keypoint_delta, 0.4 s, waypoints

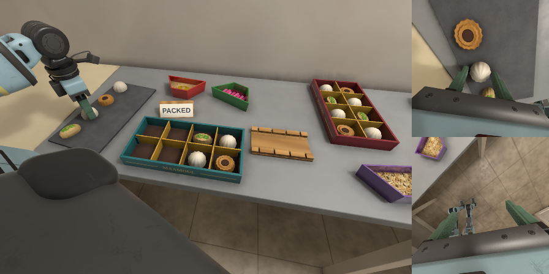R 436 132 -62, 0 100 1, 81 0 -58, 110. L -372 373 456, -1 100 1, 67 1 -74, 53. Base. Camera 406, 0 74 67, 100 0 0

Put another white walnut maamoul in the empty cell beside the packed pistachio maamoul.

R500500500 L500507500497500503503500497 B500500500
